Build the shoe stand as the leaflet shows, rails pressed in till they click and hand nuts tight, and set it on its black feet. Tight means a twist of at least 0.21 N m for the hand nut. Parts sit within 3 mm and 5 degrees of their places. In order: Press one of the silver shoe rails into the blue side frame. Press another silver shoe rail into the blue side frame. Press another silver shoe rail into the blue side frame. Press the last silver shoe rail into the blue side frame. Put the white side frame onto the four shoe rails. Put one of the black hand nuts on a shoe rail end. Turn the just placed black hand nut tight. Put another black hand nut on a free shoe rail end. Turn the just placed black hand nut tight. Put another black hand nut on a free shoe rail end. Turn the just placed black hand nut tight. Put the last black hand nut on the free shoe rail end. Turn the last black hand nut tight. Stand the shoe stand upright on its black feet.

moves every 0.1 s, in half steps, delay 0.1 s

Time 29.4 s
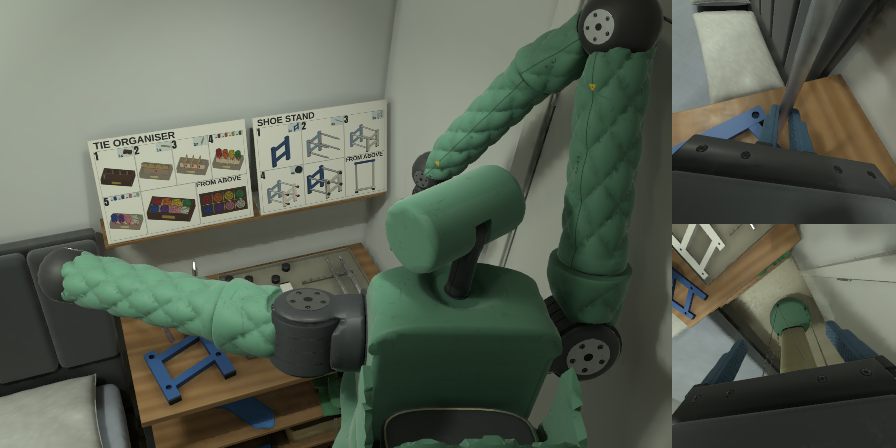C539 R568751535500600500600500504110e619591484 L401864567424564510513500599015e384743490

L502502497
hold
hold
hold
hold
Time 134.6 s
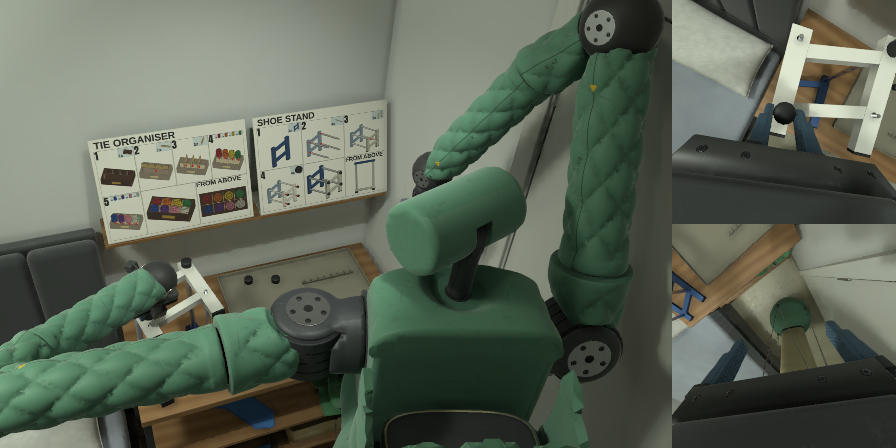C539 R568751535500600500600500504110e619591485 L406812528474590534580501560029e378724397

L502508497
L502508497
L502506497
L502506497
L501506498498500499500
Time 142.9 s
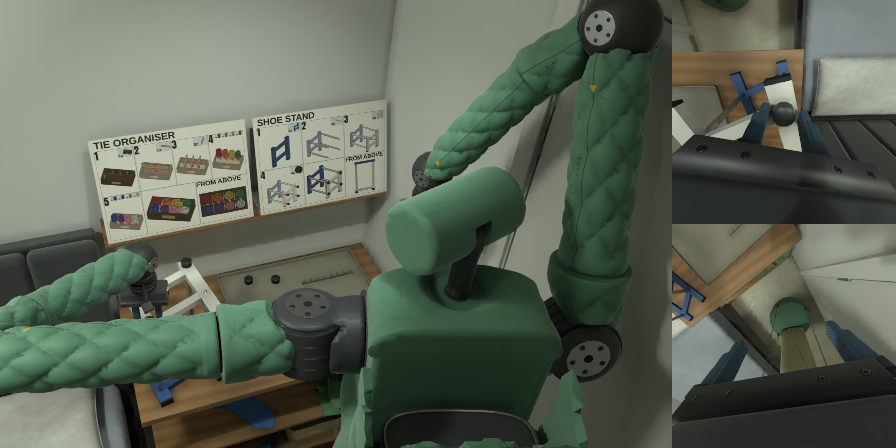C539 R568751535500600500600500504110e619591484 L406820528500600500403500474040e374720414

L504496498500398500500
L502498497500394500500e498504509
L501496498500392500500
Re490506510 L501496498500390500500e498508506
L502496497499392502500
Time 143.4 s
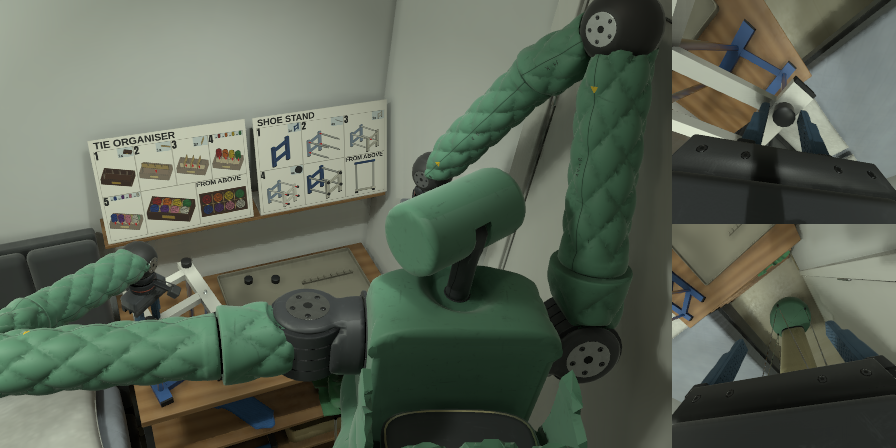C539 R568751535500600500600500504110e620592484 L406820528501600500471500404040e374721413

L501496498499394502500
Re487504510 L504498498500394500500e500506507
L504496498500390500500
L502496497500390500500
Re487504510 L502498497500392500500e500506507
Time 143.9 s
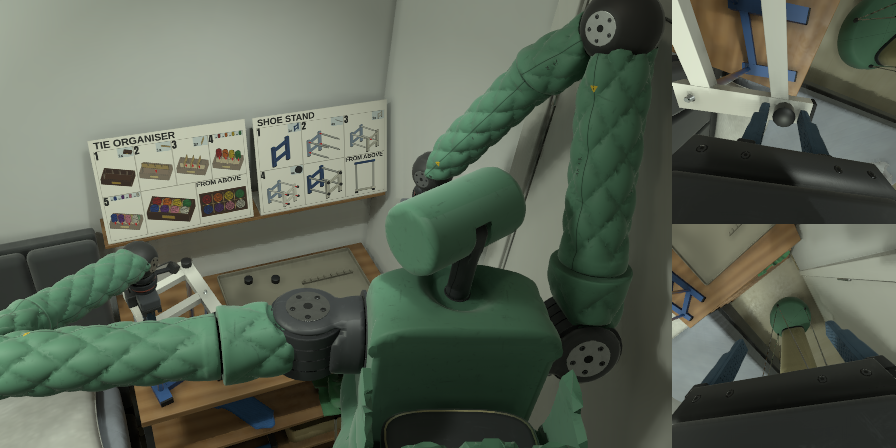C539 R568751535500600500600500504110e620591484 L406820528500600500566500425040e374721413

L501496498500390500500
L501496498500392500500
L502498497500392500500e500504510
L504496498500394500500
L504496498500392500500e500506507
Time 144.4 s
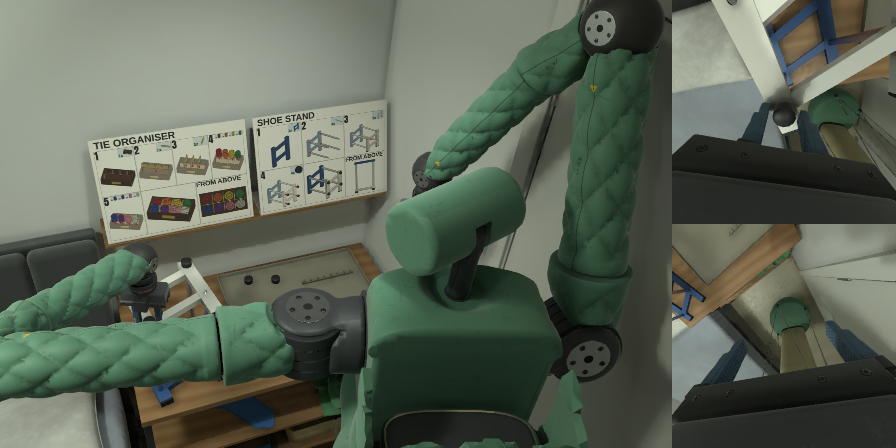C539 R568751535500600500600500504110e620591484 L406820528500600500598500519040e374722413

L502496497500394500500
L501496498500390500500
L502496497500392500500e500504507
L504496498500392500500
L503496500500392500500e500508507
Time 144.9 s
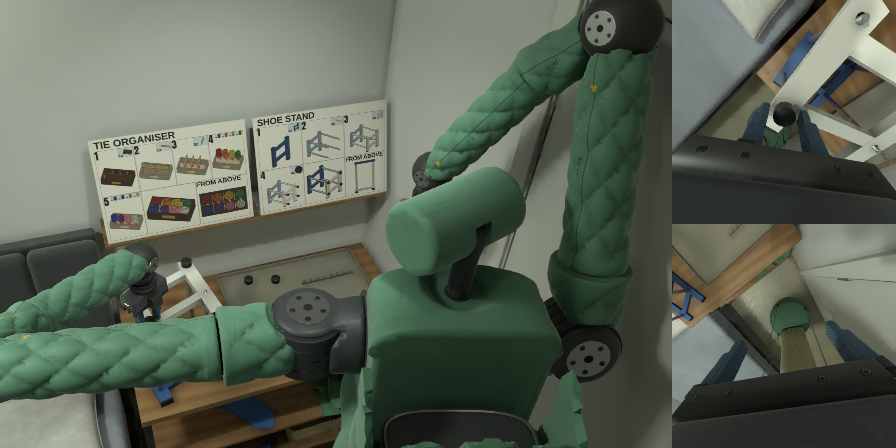C539 R568751535500600500600500504110e620591484 L406820528500600500535500593040e374723413

L502498497500392500500
L501496498500390500500
L502498497500392500500e500504507
L504496498500400500500
L504496498500438500500
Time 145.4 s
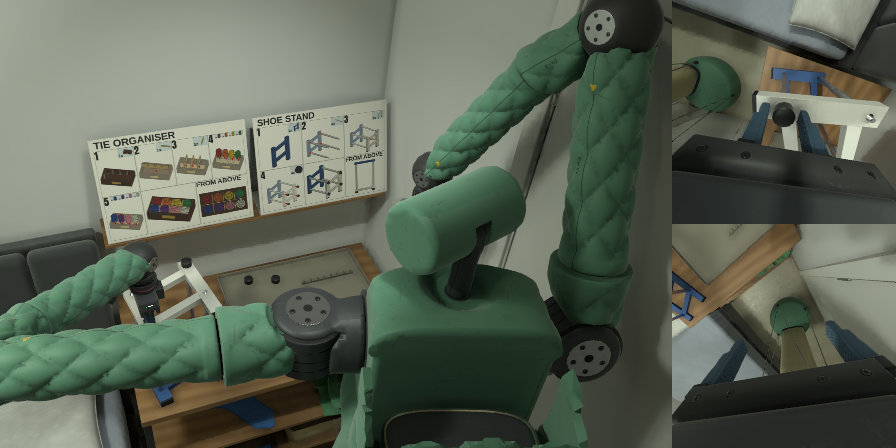C539 R568751535500600500600500504110e619591485 L406820528501600500440501580040e374724412

L504496498500478500500
hold
L501496498502500501460
hold
hold
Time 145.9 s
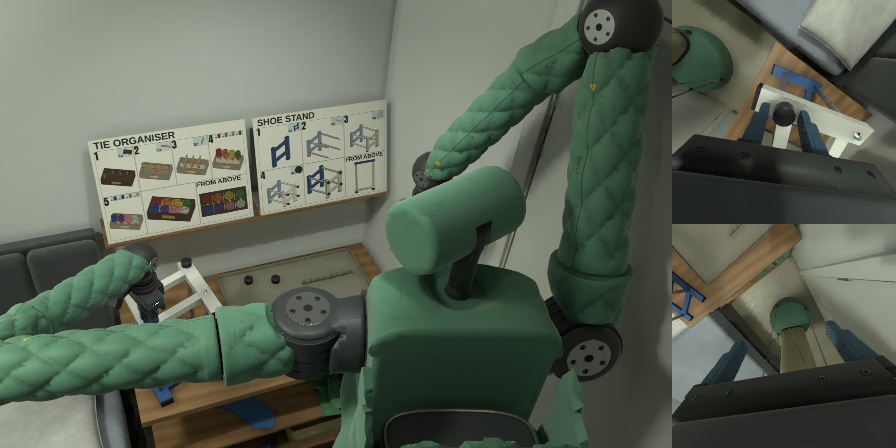C539 R568751535500600500600500504110e619591485 L406820528500600500433500574034e374724412

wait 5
L504496495
hold
hold
L502496497
hold
L502496497500508500500
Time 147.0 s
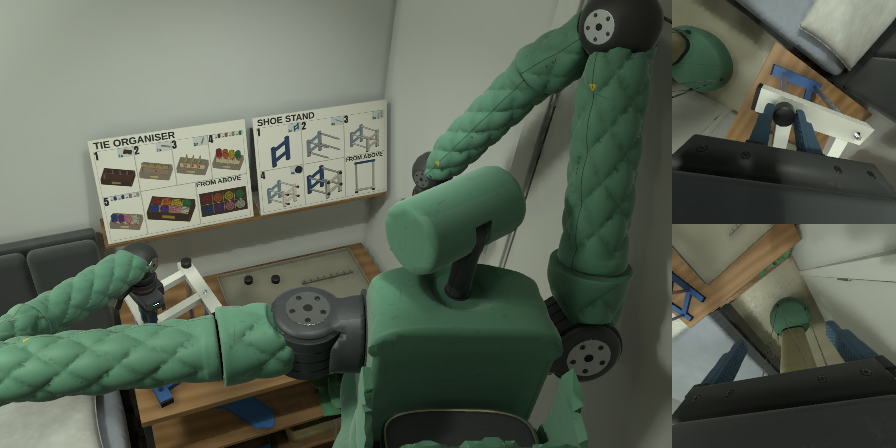C539 R568751535500600500600500504110e619591484 L406820528500600500433500574029e374724412

L502496497500546500500
L502496497500586500500e498500509
L502496497500602500500
L502496497500608500500e498500509
L502496497500606500500
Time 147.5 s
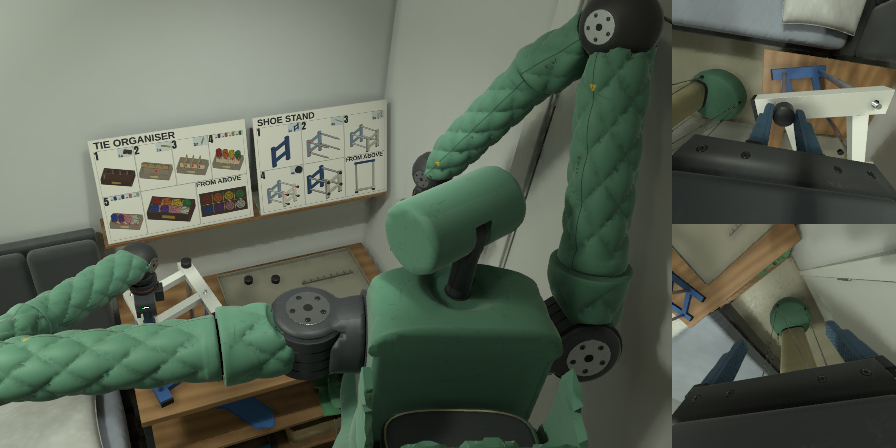C539 R568751535500600500600500504110e619591484 L406820527500600500491500600029e374723412

L502496497500606500500
L502496497500608500500e498500509
L502496497500610500500
L502496497500610500500
L502496497500606500500e498498509
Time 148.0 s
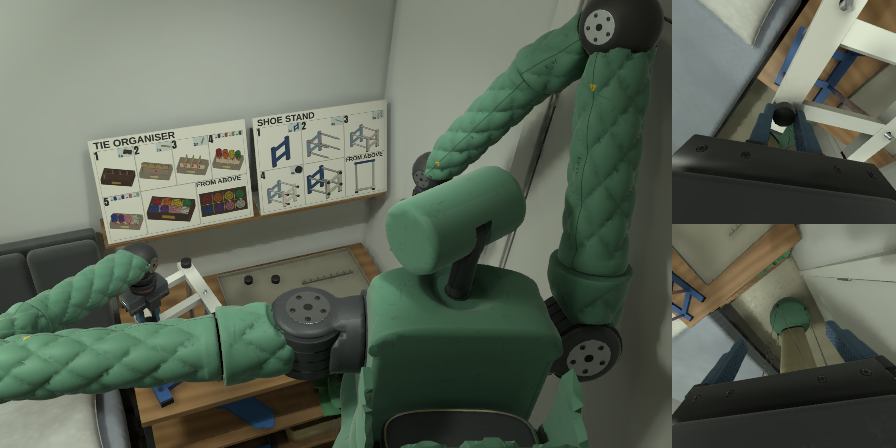C539 R568751535500600500600500504110e619591484 L406820527500600500581500559029e374722413

L501496498500608500500
L501496498500608500500
L502496497500608500500e498498509
L504496498500606500500
L504496498500610500500e498500509
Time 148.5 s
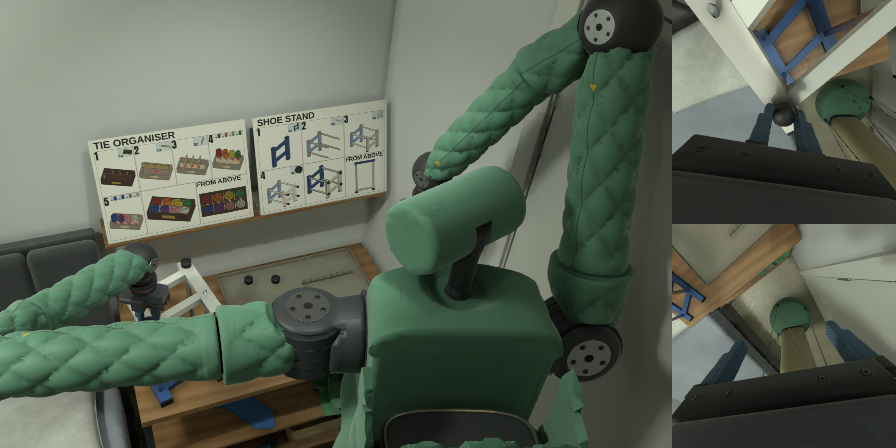C539 R568751535500600500600500504110e619591484 L406820527500600500592500462029e374721413

L502496497500608500500
L502496497500606500500
L502496497500608500500e501502508
L504496498500610500500
L504496498500608500500
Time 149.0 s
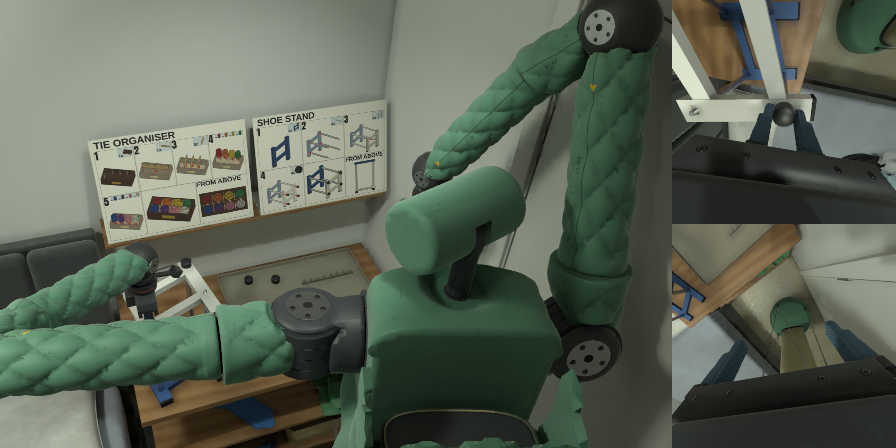C539 R568751535500600500600500504110e619591484 L406820527500600500516500401029e374721413

L502496497500610500500e501500508
L502496497500610500500
L502496497500608500500
L504496498500610500500e499498512
L504496498500610500500
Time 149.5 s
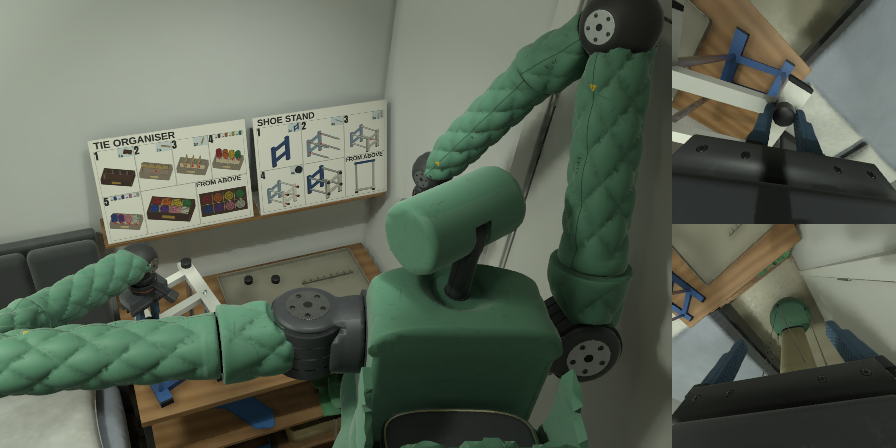C539 R568751535500600500600500504110e619591484 L406820527500600500424500436029e374720413

L501496498500602500511
L501496498500562500500
L502496497500522500500
hold
L501496498500492500500e498510506
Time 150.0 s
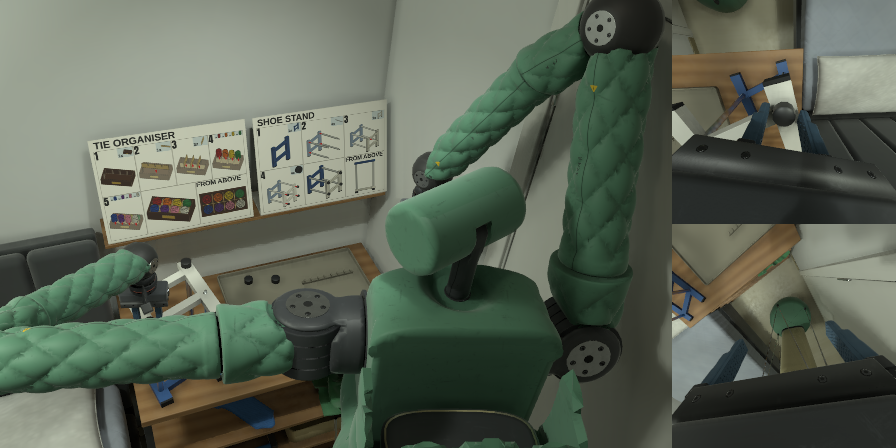C539 R568751535500600500600500504110e620591484 L406820527500600500401500490040e374719414

Re487502510 L501496498500454500500e498510506
L504496498500414500500
L504498498500396500500
L502500497500390500500e498504509
L501496498500394500500
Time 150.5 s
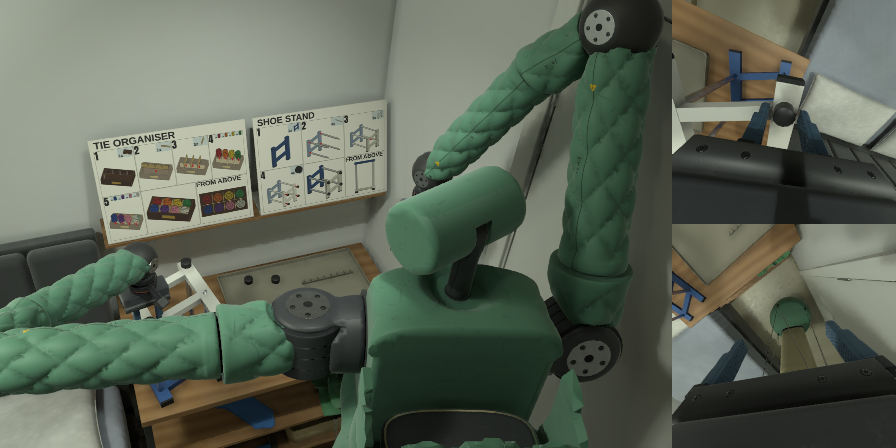C539 R568751535500600500600500504110e619591484 L406820527500600500427500432040e374720414

Re490506510 L501494498500390500500e499508504
L504494498500390500500
L504496498500394500500
Re486504512 L502498497500392500500e498506509
L501498498500392500500
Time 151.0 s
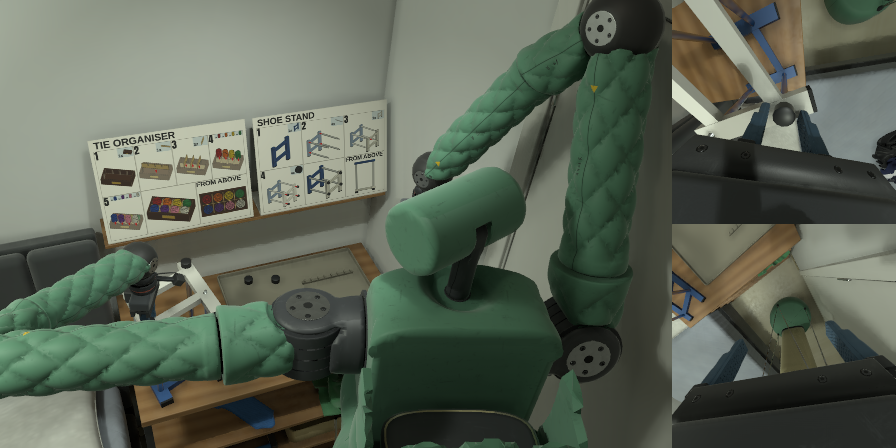C539 R568751535500600500600500504110e619591484 L406820527500600500521500402040e374721413

L501496498500392500500
L502496497499394502500e500506507
L504496498500394500500
L504496498500392500500
L502496497500390500500e500504507
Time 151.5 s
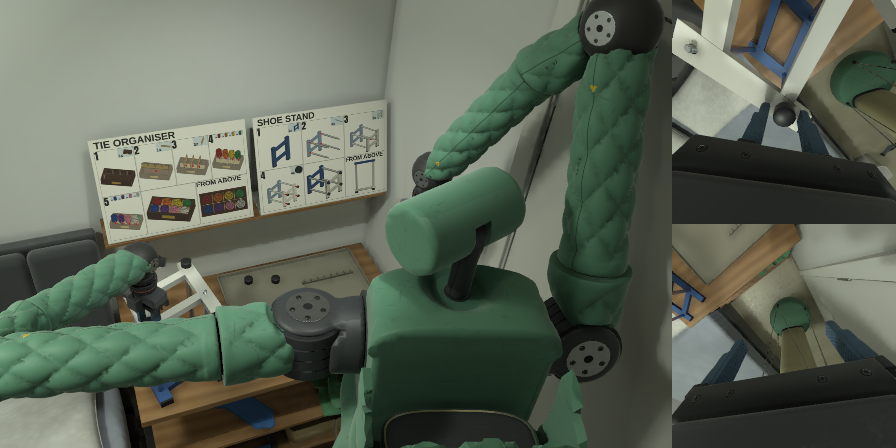C539 R568751535500600500600500504110e620591484 L406820527500600500594500467040e374721413

L502498497500392500500
L502498497500392500500
L501496498500394500500e500506507
Re485500514 L503496500500392500500
L504496498500392500500e500506507
